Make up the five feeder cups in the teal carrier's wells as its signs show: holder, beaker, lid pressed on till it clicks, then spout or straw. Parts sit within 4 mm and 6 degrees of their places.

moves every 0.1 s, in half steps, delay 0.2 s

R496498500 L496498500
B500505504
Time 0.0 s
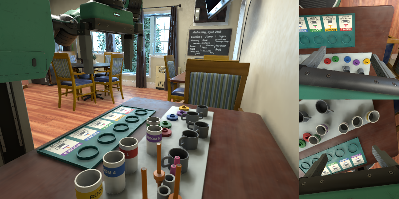C516 R477513349500600499443499418110e403467293 L480503466500600500558500581110e429430542

B500516514
R500498504 B500531527
B499543539
L505504512 B498551545
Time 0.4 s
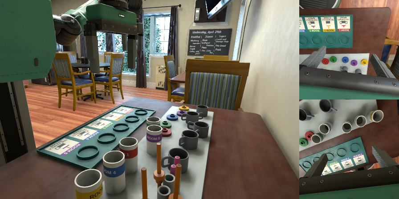C516 R483513358500600500446500416110e412467301 L481502475500600501554499584110e428430551

B498553547
B498549543
B499539536
B499526524
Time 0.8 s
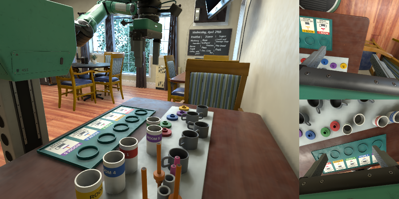C516 R503513398500600499458499409110e439467329 L485503514499600500543501590110e421430579

hold
hold
hold
hold
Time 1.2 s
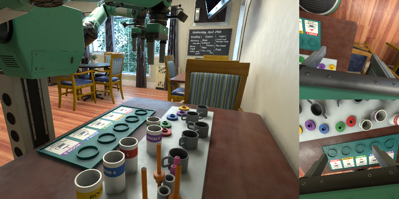C516 R506513409500600499462499408110e446467337 L484503524500600500539500592110e418430587

hold
hold
hold
hold
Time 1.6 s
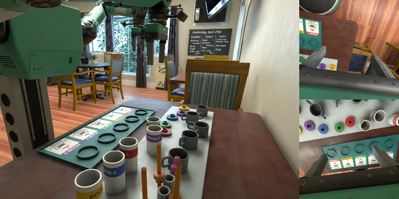C516 R507513409500600499462499408110e447467338 L484503524500600500539500592110e418430587

hold
hold
R499498476500506500467
R499498450500512500500
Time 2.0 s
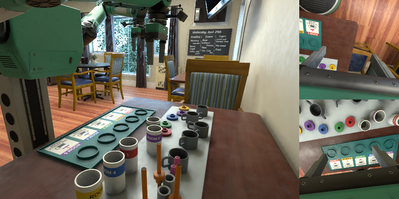C516 R506513409500600499462499408110e447467338 L484503523500600500539500592110e418430587

R498500422500516500500
R499502406500520500500
R501504398500522500500
R501506400500522500500
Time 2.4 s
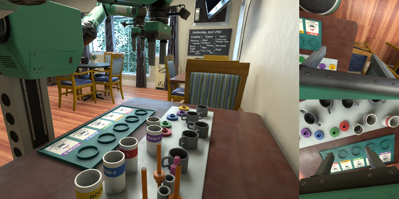C516 R507514394500600499451499413077e441468328 L484503523500600500539500592110e418430587

R501510400500522500500
R501518402500522498500
R501528412500522498500
R500542424500522500500
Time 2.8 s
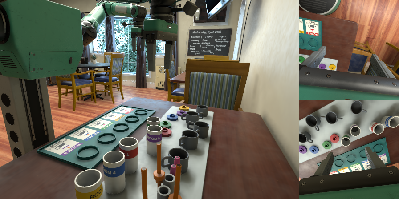C516 R508517372500600500437500422077e432470318 L484503524500600500539500592110e418430587

R501560452500520500500
R499576482500520500500
R498586498500520500500
R498588500500520500500
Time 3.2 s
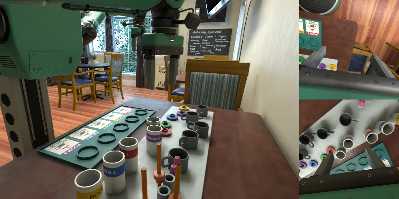C516 R508529361500600500426500433077e428477313 L484503524500600500539500592110e418430587

R498572498500516500500
R498548500500512498500
R498522500
hold
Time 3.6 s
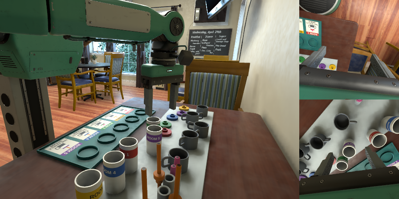C516 R508545361500600500418500442077e428485313 L484503524500600500539500592110e418430587

hold
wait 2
R496498498
hold
hold
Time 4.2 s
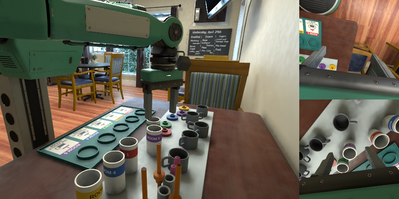C516 R508546361500600500418500443077e428485313 L484503524500600500539500592110e418430587

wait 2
L502498500498500500500
L508500500496498500500e512514507
L516504503494496498500e515524511
L524506505492496498500e517532515
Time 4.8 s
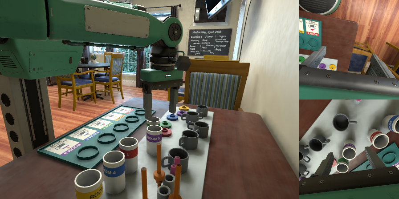C516 R508546361500600500418500443077e428485313 L485503524500600499539501592110e418432588

L532508506490494497500e523540517
L538512506488492497500e529550518
L544516506488492499500e533558520
Re504494502 L550520507486492499500e539566518
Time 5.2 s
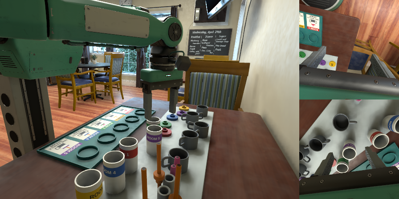C516 R508546361500600500418500443077e428485313 L491505525501600492535507593110e422440592

L558528505484492499500e545574516
L562534501484492499500e551580513
L564542495486492501500e558582507
L567548490486492503500e562586501
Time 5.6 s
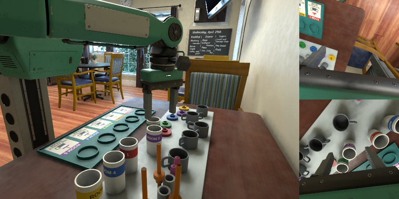C516 R508546361500600500418500443077e428484313 L503511526502598481529517594110e431455595

L571554484486492503500e571592492
L573558476488494503500e577588482
L572564464490496505500
L571568454494498506500
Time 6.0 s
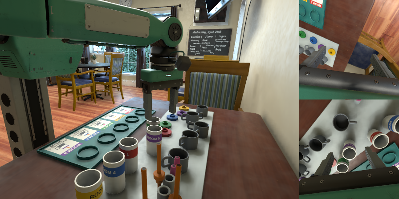C516 R508546361500600500418500443077e428484313 L519522524500596471523529593110e445474594

L569570444496500506500e591576451
L570568434498500506500e591564441
L566560425502502504500e590554433
L561560417504504504500e588552423
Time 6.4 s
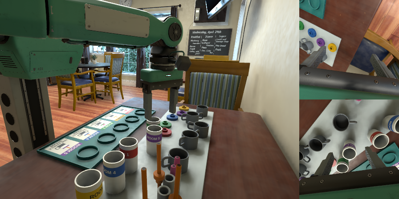C516 R508546361500600500418500443077e428484313 L535538513495594466520535592110e463489584

R496496500 L557554413506506502500e585542416
L551550411510508501500e583528410
L549540409512508499500e577522406
L545530410512508499500e569512406
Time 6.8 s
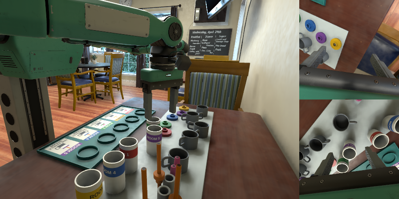C516 R508546361500600500418500443077e428484312 L548551495490595469523532592110e482498567

L539522414514508497500e563502405
L536514418514508495500e555496407
L532508426514508493500e547492412
L530502431515508491500e541488416
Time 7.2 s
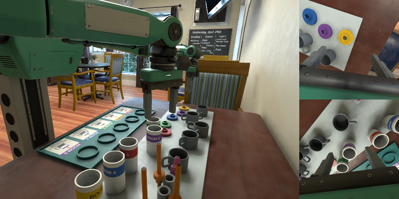C516 R508546361500600500418500443077e428484312 L558558476489597480529522593110e495499547

L527496437515506491500e534486420
L523492445512506493500e528488425
L519490451512506493500e522486433
L516490459510504493500e519486439
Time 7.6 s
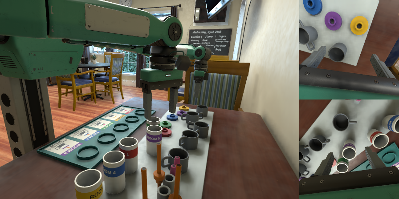C516 R508546361500600500418500443077e428484312 L565558462494599491535511593110e502496531

L512490467508502492500e513490453
L509490476506502494500e510492460
L505492486504502496500e507490472
L502494492e505494480
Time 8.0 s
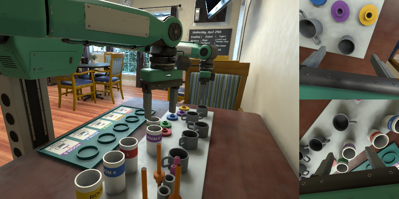C516 R508546361500600500418500443077e428484312 L569557453499600498538502593110e505493521

R498498500 Le503504486
hold
hold
hold
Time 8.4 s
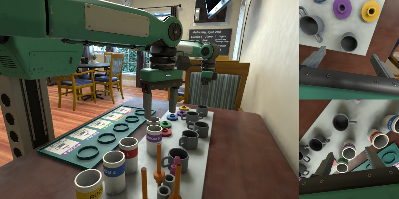C516 R508546361500600500418500443077e428484312 L570556452500600500538500592110e506492520

hold
hold
L494496502
hold
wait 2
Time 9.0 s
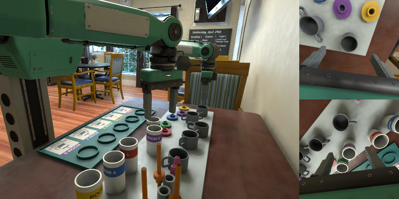C516 R508546361500600500418500443077e428484312 L570556452500600500539500592110e506492521

L498512500502500498467
L498528500
L498534500
L498526500
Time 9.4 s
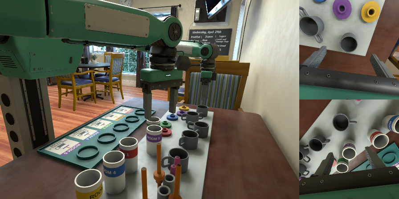C516 R508546361500600500418500443077e428484312 L570558452500600500539499592087e505494520

L498514500
hold
hold
hold
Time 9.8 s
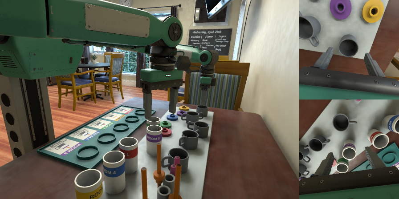C516 R508546361500600500418500443077e428484312 L570563452500600501539499592077e505496519

L494514500
L492530498
L494544498
L498548500
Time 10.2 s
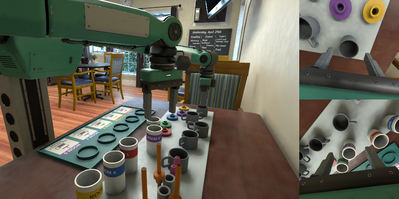C516 R508546361500600500418500443077e428484312 L569567452500600501539499592077e505497519

L498540502
L498526500
L498512500
hold
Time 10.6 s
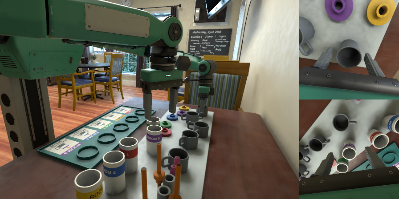C516 R508546361500600500418500443077e428484312 L569576452500600501539499592077e504502518

hold
L498496500500500500474
hold
hold
L496498500500500500494
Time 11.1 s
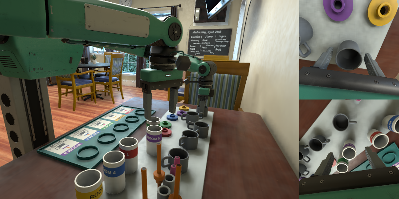C516 R508546361500600500418500443077e428484312 L569576452500600501539499592058e504502517

hold
hold
hold
hold
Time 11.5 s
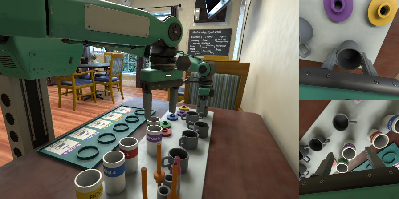C516 R508546361500600500418500443077e428484312 L569576452500600501539499592055e504502517

hold
hold
L498472500e504484496
L494448500e506472502
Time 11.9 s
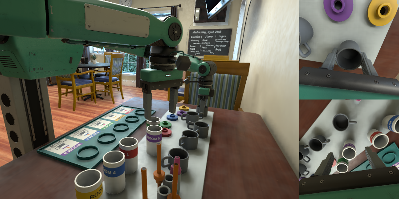C516 R508546361500600500418500443077e428484312 L569576452500600501539499592055e504502517

L474442495
L447454489
L421466484
L403476481
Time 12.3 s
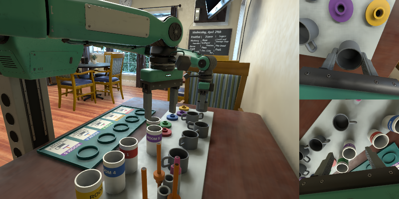C516 R508546361500600500418500443077e428484312 L565567451500600501539499592055e505497522

L395486478
L391490478e493498526
L389492478e495498518
L389494478e498500508
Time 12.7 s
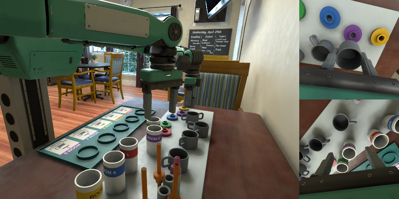C516 R508546361500600500418500443077e428484312 L545563447501600500539499592055e503496530

L391498478
L391498478
L391500478
L393502476
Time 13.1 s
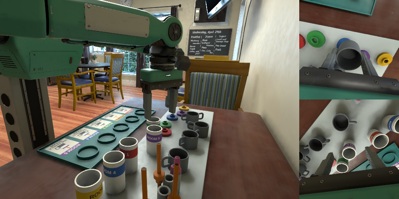C516 R508546361500600500418500443077e428484312 L522562442501600500538499592055e502497533

L391504476
L391506478e506514470
L397510480e506514466
L405514481
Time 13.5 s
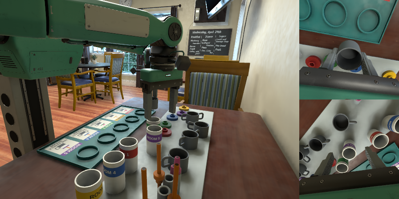C516 R508546361500600500418500443077e428484312 L499563437501600500538499592055e502500529

L435522486
L466526492
L488518497
L496506500
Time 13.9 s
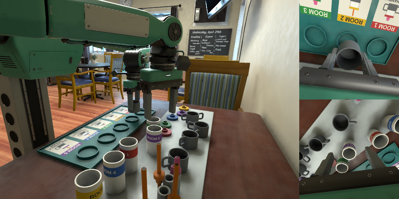C516 R508546361500600500418500443077e428484312 L482567433501600500539500592055e503504523

hold
L498498502
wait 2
L500498500
hold
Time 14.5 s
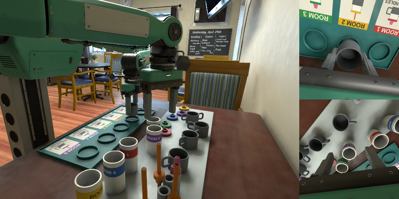C516 R508546361500600500418500443077e428484312 L481568433500600500539500592055e503505523

L500498500
hold
hold
L498518500
L500534498
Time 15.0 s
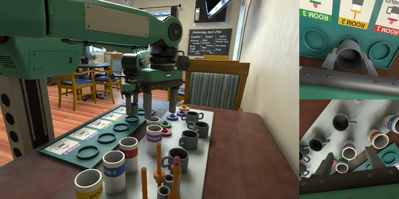C516 R508546361500600500418500443077e428484312 L481568433500600500539500592055e503505523

L500536498
L500528500
L498514502
L498504502
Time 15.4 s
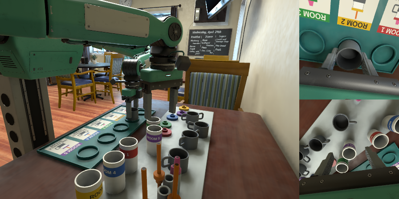C516 R508546361500600500418500443077e428484312 L482576433500600500539500592055e502508523

hold
hold
L498500500
L498498500500500500516
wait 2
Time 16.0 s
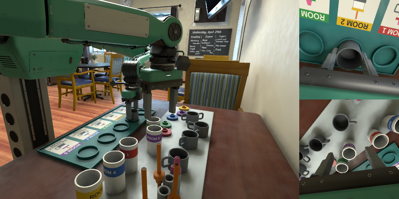C516 R508546361500600500418500443077e428484312 L482576433500600500539500592057e502509523

hold
L498494502
L498470502
L502448500
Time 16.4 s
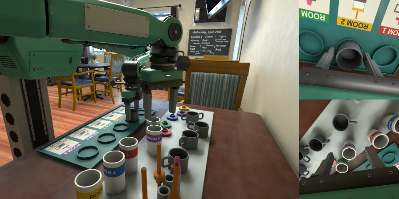C516 R508546361500600500418500443077e428484312 L481576433500600500539500592071e502509523

L518444497500496500500e510464501
L542454496502488500506e508468500
L572466494500480500500e504478502
L597478491500476500500e504482502
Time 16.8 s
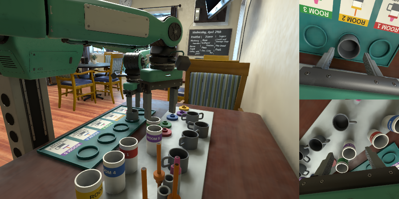C516 R508546361500600500418500443077e428484312 L486565432500600501535499594077e503502523

L609486492500474500500
L609488492500474500500
L607492492500474498500
L609494492500474498500
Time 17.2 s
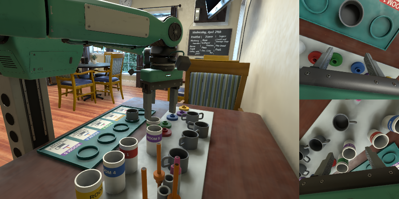C516 R508546361500600500418500443077e428484312 L509562431499600501516499599077e504499523

L609496492498474498500
L609498492498474498500e508494462
L607502490500474498500e509494452
L603506492500476498500e507500450
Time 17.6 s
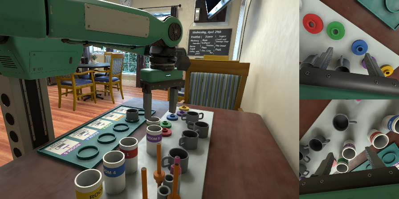C516 R508546361500600500418500443077e428484312 L533562429499600500497500600077e505499518

L574516494500482498500e504508456
L546520496500488498500
L518514499500494498500
hold
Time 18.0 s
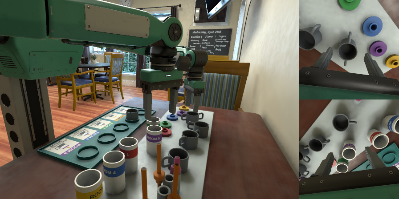C516 R508546361500600500418500443077e428484312 L550565428500600501483499598077e506499510

L498498500
hold
L498504500
L498524500
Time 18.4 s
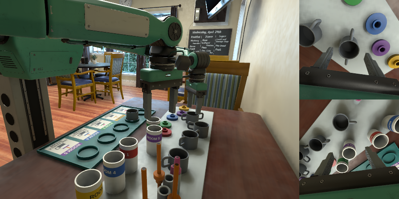C516 R508546361500600500418500443077e428484312 L550565427500600501482499598077e506499509

L498544500
L498548500
L498540500
L498522500
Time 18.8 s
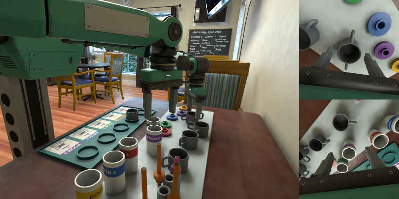C516 R508546361500600500418500443077e428484312 L551573427500600501482499598077e505503508

hold
hold
L498498500500500500474
hold
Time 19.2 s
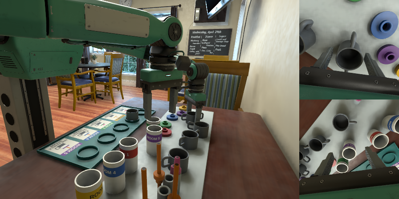C516 R508546361500600500418500443077e428484312 L551576427500600501482499598077e505505508

hold
hold
hold
L498498502500500500492
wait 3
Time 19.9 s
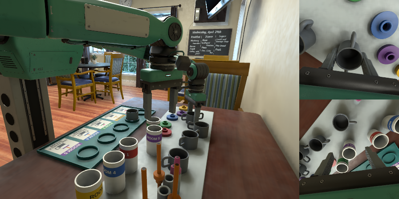C516 R508546361500600500418500443077e428484312 L551576427500600501482499598056e505505508

L492478504500502500500
L482462507500506500500
L457456520500514500500e502476534
L430462532500520500500
L416468540500524500500
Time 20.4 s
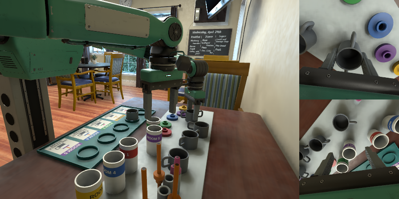C516 R508546361500600500418500443077e428484312 L548572428500600501485499599056e505502513

L408478543500524500500
L407484545500524502500
L405486545502526502500e485492559
L408488543502526502500e485490553
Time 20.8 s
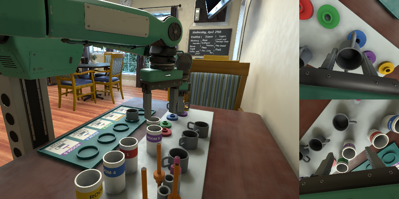C516 R508546361500600500418500443077e428484312 L530566437501600500502500600056e502500528

L406490543500524500500e483494549
L406494543500524500500e481498551
L408498543502526502500e482500545
L410504541502524502500e482502539
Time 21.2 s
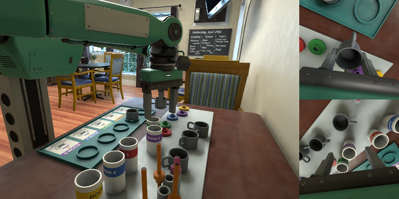C516 R508546361500600500418500443077e428484312 L510564446501600500521500598056e499498540

L420510538500522502500e482504533
L447518525500514500500e489506519
L473526511500508500500
L492518502
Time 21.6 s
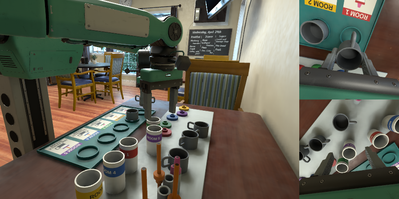C516 R508546361500600500418500443077e428484312 L493565455501600500538500593056e495499547

hold
hold
hold
L498516500
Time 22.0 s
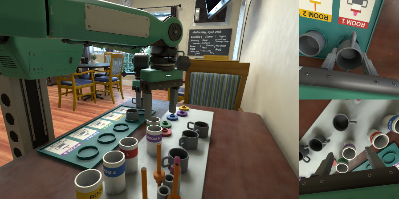C516 R508546361500600500418500443077e428484313 L491568456500600500540500592056e495500548

L498534498
L498536498
L498526500
L498514500
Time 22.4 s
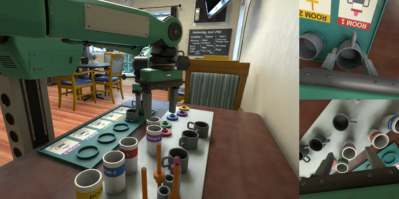C516 R508546361500600500418500443077e428484313 L491574455500600500539500592056e494503547

hold
hold
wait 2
L498498502500500500515
hold
